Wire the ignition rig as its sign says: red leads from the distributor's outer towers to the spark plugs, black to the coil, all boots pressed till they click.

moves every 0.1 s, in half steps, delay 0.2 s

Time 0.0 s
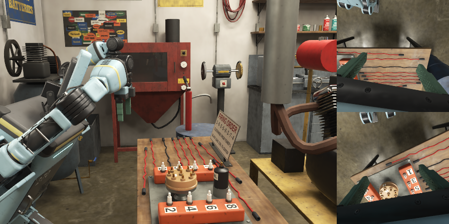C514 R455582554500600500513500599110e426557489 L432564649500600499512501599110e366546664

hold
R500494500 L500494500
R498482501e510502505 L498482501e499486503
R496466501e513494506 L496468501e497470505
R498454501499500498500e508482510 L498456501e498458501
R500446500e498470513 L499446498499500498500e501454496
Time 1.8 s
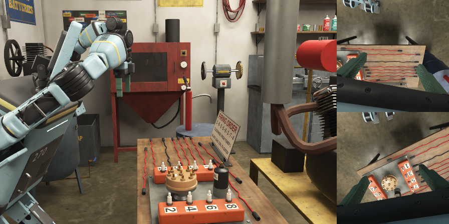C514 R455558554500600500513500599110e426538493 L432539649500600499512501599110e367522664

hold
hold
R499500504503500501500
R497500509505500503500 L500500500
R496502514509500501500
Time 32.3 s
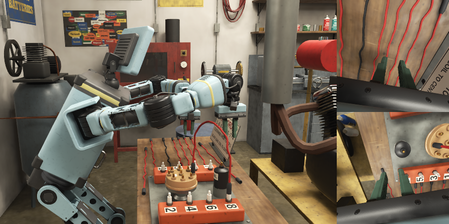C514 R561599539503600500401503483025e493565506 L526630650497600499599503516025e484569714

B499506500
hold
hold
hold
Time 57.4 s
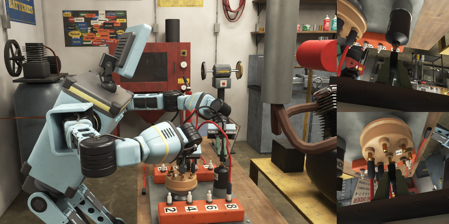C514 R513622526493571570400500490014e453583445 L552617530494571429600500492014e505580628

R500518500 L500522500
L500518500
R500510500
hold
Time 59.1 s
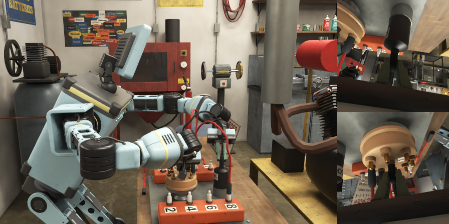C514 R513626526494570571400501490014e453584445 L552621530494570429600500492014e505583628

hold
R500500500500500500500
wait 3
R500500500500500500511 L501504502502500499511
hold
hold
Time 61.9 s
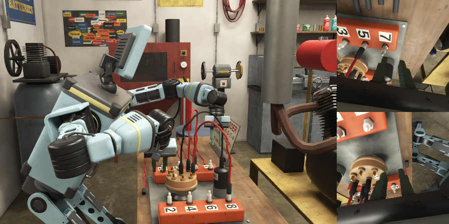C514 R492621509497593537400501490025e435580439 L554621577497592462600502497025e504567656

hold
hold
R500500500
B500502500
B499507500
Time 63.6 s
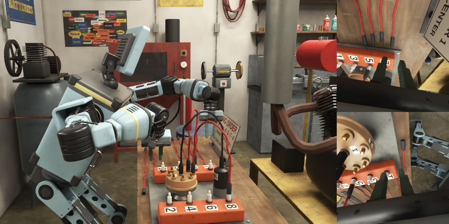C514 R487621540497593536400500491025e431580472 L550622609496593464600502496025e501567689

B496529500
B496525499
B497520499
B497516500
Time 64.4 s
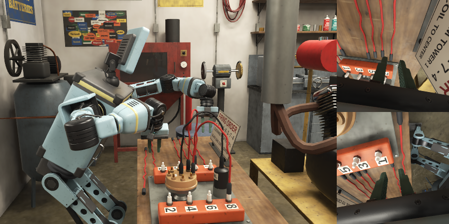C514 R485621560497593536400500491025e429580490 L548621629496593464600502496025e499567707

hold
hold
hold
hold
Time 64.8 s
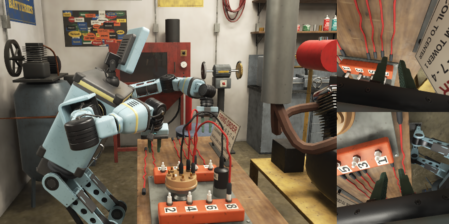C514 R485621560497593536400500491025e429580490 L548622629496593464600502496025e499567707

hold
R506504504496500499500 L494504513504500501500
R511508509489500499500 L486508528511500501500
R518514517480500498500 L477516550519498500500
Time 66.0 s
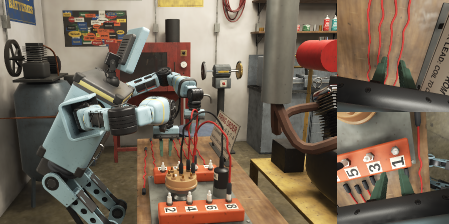C514 R500632572501599488400500491025e466572510 L531633666497599511600503502025e493557722

R538526532463500496500 L454528596539496502500e492504526
R539528533463500496500 L455530598539498502500e496520531
R537530536463500496500 L456532595539498502500e498528530
R536532543463500496500e553496621 L453532586538496500500e499528523
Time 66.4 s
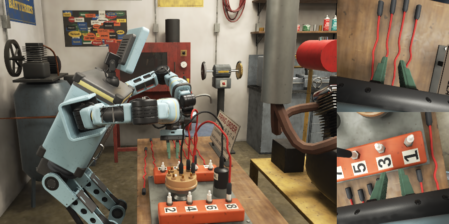C514 R507637578503593464400500491025e478570525 L523638684496593536600503505025e491556726

R536532551465500497500e544492631 L452530571536496501500e504518505
R533530561469498496500e533492641 L455528555534498501500
R527530563473498496500e523510630 L462526536530498501500
R520522552480500496500e512520597 L471518520521498499500
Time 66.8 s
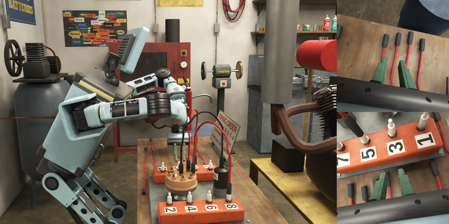C514 R516645590505578438400500491025e492570558 L511646703495578562600501507025e491562730

R512516536487500498500e504522562 L480512511513498500500
R504506518
hold
hold
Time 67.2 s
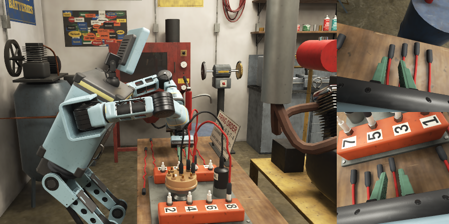C514 R519649599506570429400500491025e494573573 L507649707494571570600499509025e493564727

hold
R502510489 L496512512501500502500
R504522475 L494522525
R506532462 L492532539500498500500
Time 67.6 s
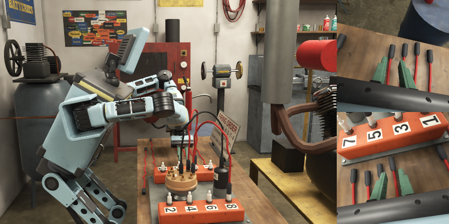C514 R519649598507571430400500491025e494574572 L507650707494571570600500509025e493564728

R505536458500498500500 L493534540500496500500e491524535
R502532468 L494532532e493530530
R502526482 L496526520e496530520
R503516491 L499516511e499520509
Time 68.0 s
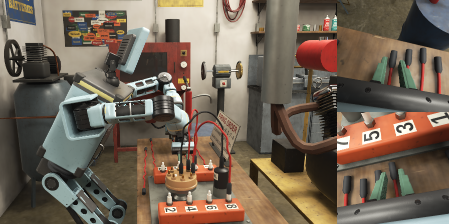C514 R520656590507571430401500490025e494577567 L505657715492571570599501511025e492570734

R500510494 L499510504
R499508496
L501506502
hold
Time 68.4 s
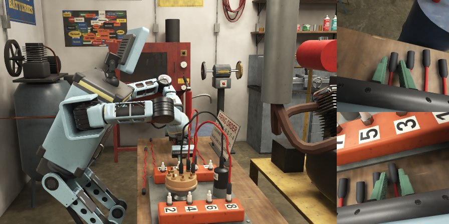C514 R520658589508570430401501490025e494578567 L505658716492570571599500510025e491572735

hold
R499508496501500502475 L499506503500500500475
hold
R499508496 L501506502
hold
R497504499 L501502502
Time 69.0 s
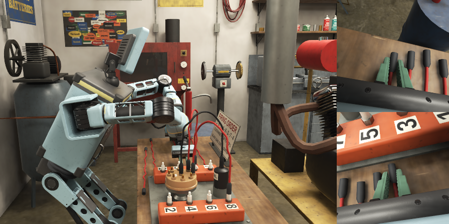C514 R520658589508571430401501489015e494578567 L505658716492570571599500511015e492572735

R498496501 L502494499
R496478499503500501500 L502480493498500501500
R491454497506500500500 L503464484494500500500
R481436487515500501500 L505454471485500499500
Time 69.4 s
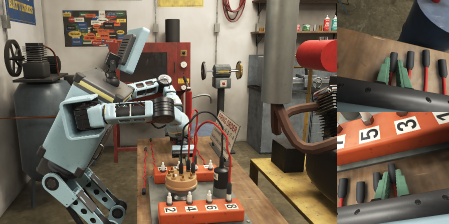C514 R520656589508571430401500489014e494576565 L505657716492571570599501510014e491571736

R468426475522500503500e476434422 L510452461478500497500
R460420463528502503500 L511454452472500497500
R455418454533502504500 L514456447467500496500
R455426448534500506500 L513462439465500497500
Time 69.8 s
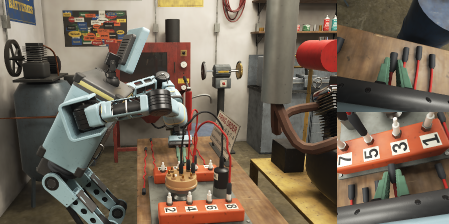C514 R514641584507581442401501489014e489564549 L507647708493581559599501510014e488565739

R459438440534500506500 L511468427465500497500e493486504
R464450432534502506500 L509472415465500497500e501486491
R468460424535502505500 L507476401465500495500e509494482
R471466421534500506500 L505482395467500496500e515500476
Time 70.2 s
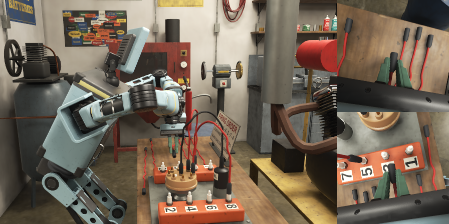C514 R505626571505594465401501490014e472558521 L509639692495593536599501510014e486562740

R473468418534500506500 L504482393465500497500e516502473
R473468418534500506500 L504482393465500495500e514500474
R473470418533500504500 L504482393465500495500
R473470418533500504500 L504482393465500497500
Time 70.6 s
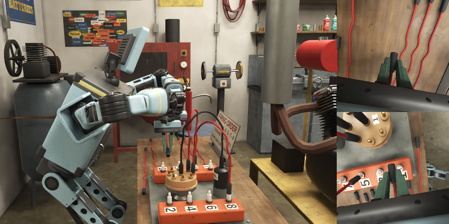C514 R498619553501600490401500490014e448565500 L510635669498599511600501510014e489561735

R473468420534500506500 L504482393465500497500
R475468420534500506500 L504482393465500497500e517510469
R475470420533500504500 L506482392465500497500e516508467
R475470420533500504500 L504482393465500497500e518516465
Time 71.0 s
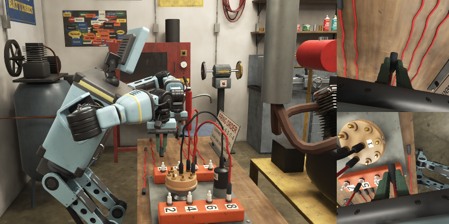C514 R492612536499599516401500490014e427575490 L511631645501599485600501509014e493564728

R476470422534500506500 L504482393466500494500e518518460
R491478436531500504500 L505484395469498496500e518518458
R511490452527500504500 L504486393472500497500e518516447
R533504474523500505500 L502490394473500496500e518516439
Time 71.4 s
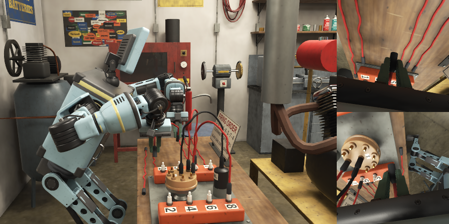C514 R487606519497592540401501490014e417581488 L511627622503592462600501510014e497567719

R555512494520500504500 L502492392478500497500e516516434
R569520504520502502500 L502494392480500498500e516518427
R572524507517502501500 L502496392480500498500e511520425
R573524509517500501500 L502494392480498496500
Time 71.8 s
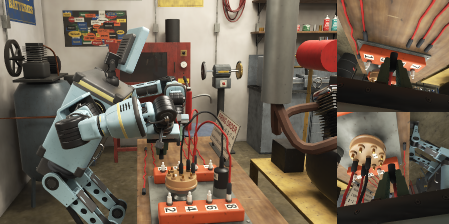C514 R498609516494584555400499490014e426578490 L511626598504585447600501509014e500571704

R573524511518500502500 L500496392482498498500
R573522511517502501500 L501494396482500498500
R566522509515502501500 L502496404484500497500e493518429
R553516507513500502500 L500498424487500498500e491510442
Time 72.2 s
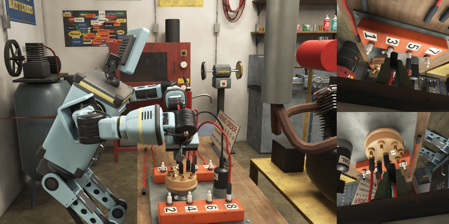C514 R514614518493576565400500490014e441577494 L511624575505576435600501509014e501576687

R535512505509500501500 L501498447491500499500e492510458
R520508504504500499500 L501502472495500497500
R507502502502500499500 L501500489
hold
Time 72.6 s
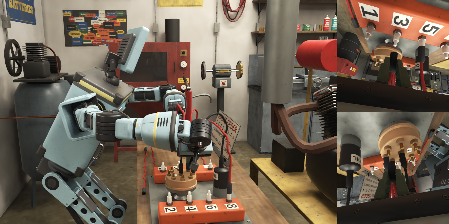C514 R522617519493571570401500490014e452577499 L511624562506571430600500509014e499579677

hold
hold
hold
hold
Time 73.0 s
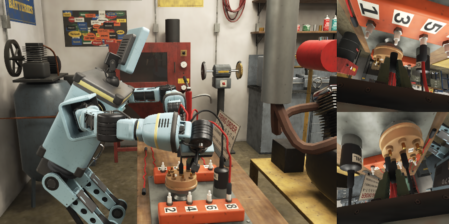C514 R522617519493570571400500490014e452577499 L511624562506571430600500509014e499578677

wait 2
R498510501 L498510501
R496520499 L498518501
R496524499 L500522500
R498522501 L499522498
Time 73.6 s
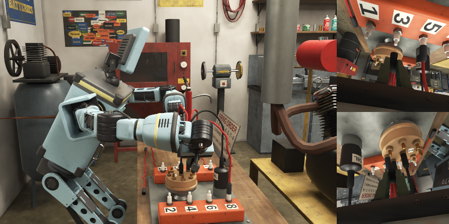C514 R522618519493571571401500490014e451578499 L511625562506571430600500509014e499579677

R500520500 L499520498
R500518500 L500518500
R500518500 L501520502
R500518500 L500520500
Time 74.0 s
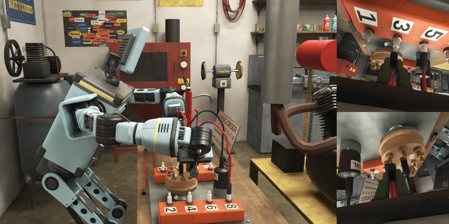C514 R522623519493570571400500490014e451580498 L511630562506571430600500509014e499582677

R500516500 L500518500
hold
hold
hold
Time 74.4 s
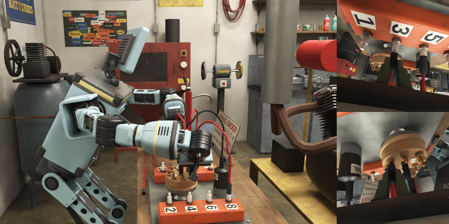C514 R522625518493570571400500490014e451581498 L511631562507570429600500509014e499583677

R500522500 L500526500
R500536500 L500540500
R501542502 L500550500e498516494
R500544500 L500556500
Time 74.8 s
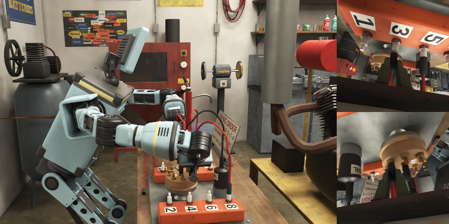C514 R522626519494570571400501490014e451582498 L511632562507569428600499509014e499584677

R500546500 L499556498
R500542500 L499546498510500505500
R500524500 L499528498
R500508500 L499510498
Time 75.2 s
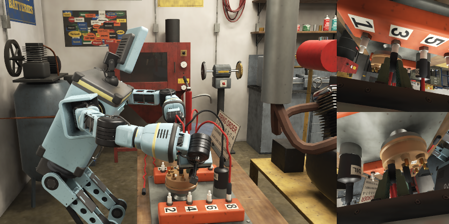C514 R522626519494569572400502490014e452582499 L511633562508568427600499509014e499585677

R500504500 L500504500
R500502500
hold
hold
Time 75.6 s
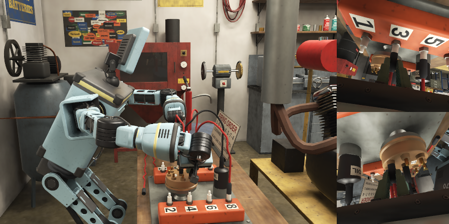C514 R522626519493570571401500490014e451582498 L511633562506570429600500509014e499584677

R500504500498500501511 L498504501502500499511
hold
hold
L502500499
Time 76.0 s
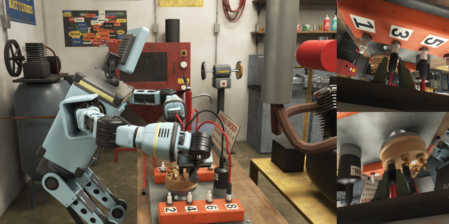C514 R522627519493570571400500490025e451582498 L510634562506571429600500509025e499584677

R501496497 L501496502
R501490491 L499492509
R501484485 L500484519
R501476477e506486504 L497476528501500502500
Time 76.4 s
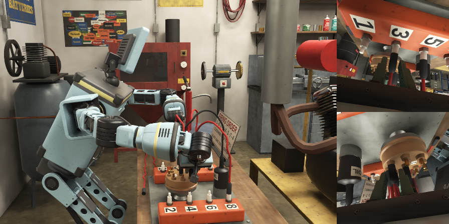C514 R522626518493571570400500490025e451581499 L510633562507571430600500509025e499583677

R491472473496500499500 L496474544503500501500e506472538
R478470472489500499500 L495476561509500501500e505464547
R462474475485500499500 L496484577516500503500e503464554
R446480484478500497500 L496498590522500503500
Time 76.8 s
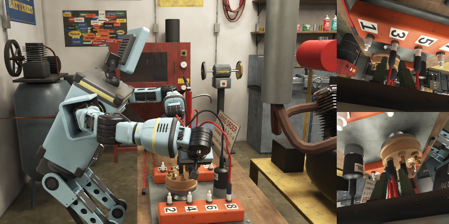C514 R520620512493573568400500490025e450578498 L510627572506573432600501510025e501578686

R435486490473500496500 L496508601527502504500
R429486495472500497500 L495510605528502503500
R425488496470500498500 L497514609530500502500
R425488496470500498500e455508486 L497514609533500504500e490468552
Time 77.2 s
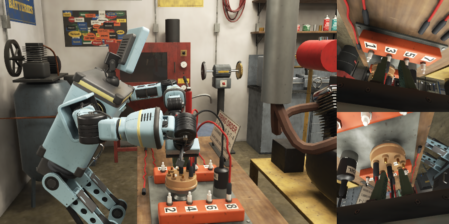C514 R506616510495585553400500491025e433577491 L509628593504584446600501510025e501572699

R427490497470498498500e432518487 L496514607531502504500e489468548
R428490499471498495500 L497514609531502504500e487476551
R435488507472500497500 L497512609530500502500e486478547
R448490520472500499500 L498514608530500502500e486482545
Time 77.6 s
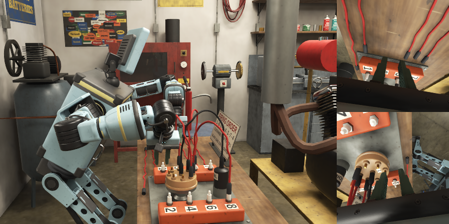C514 R492614509497594535400500490025e421580489 L509630614503593464600501509025e499568708

R465490535472498499500 L500512608528502503500e484488547
R482490553474498498500 L503512609527500504500e482486546
R493492568476500498500 L501512609527500504500
R498492575476500498500 L501510609527500504500
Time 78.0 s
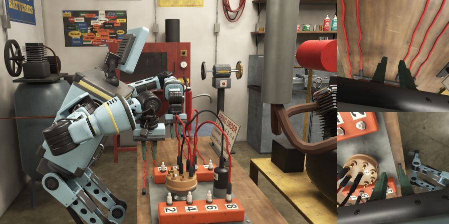C514 R482611517499599512400500490025e414582488 L509633640501599486600500510025e495563722

R500494576476500498500 L501510609526500502500e476490548
R502494575477500499500 L502508607526500502500e475490546
R502492575477500499500e577460521 L502508607526500502500e477496544
R503492577476500498500 L501510609525500504500e473496545
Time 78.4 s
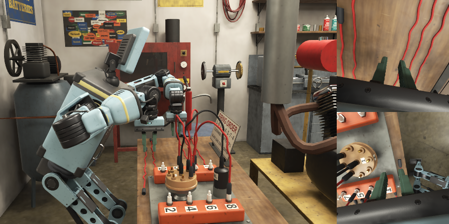C514 R482609533501600493400500490025e425575490 L509635664499600505600500510025e490561733

R504492575476500498500 L500510608525502504500
R502490575476500498500 L502508607526502502500
R507494576478500497500e588436561 L503508602526500502500
R512502574478500497500e587438572 L504510594524500502500
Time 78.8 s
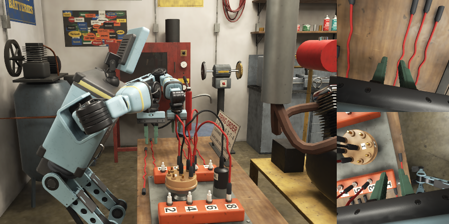C514 R483608550502597475400500490025e444565498 L510637687497597524600501509025e484561743

R523512568480500498500e586454579 L507510576522500501500
R539526565481500500500 L510512560520500502500
R553540562483500499500 L513514540520500502500
R562552559484500497500e577496590 L518516523518500502500
